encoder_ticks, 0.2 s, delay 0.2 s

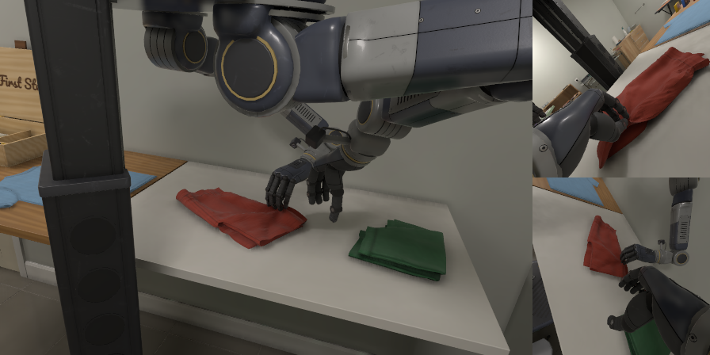R joints 54 100 -115 129 92 -29 -17, 295 -78 152, 1 -1 -100, 12 99 -1, 60, tips 15 9 124, 21 85 126, 4 84 125, -12 85 122, -28 87 109. L joints 29 76 -122 65 131 -96 -138, 329 166 39, -34 -7 -94, 92 20 -35, 0, tips 18 -47 121, 25 -58 125, 4 -55 124, -13 -52 122, -28 -54 110. Torso joints 588. Base. Camera -119 -584 462, 45 81 -37, 89 -46 7
2661,3181,741,3511,3096,1720,1860,60,15,9,124,21,85,126,4,84,125,-12,85,122,-28,87,109,2375,2908,665,2788,3544,951,472,0,18,-47,121,25,-58,125,4,-55,124,-13,-52,122,-28,-54,110,588,0,0,2048

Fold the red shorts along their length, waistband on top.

2661,3181,742,3510,3096,1720,1860,60,15,9,125,21,85,126,4,84,125,-12,85,122,-28,87,109,2380,2912,669,2797,3545,949,477,60,15,-7,124,20,-86,125,4,-83,125,-13,-84,122,-28,-85,109,588,0,0,2048
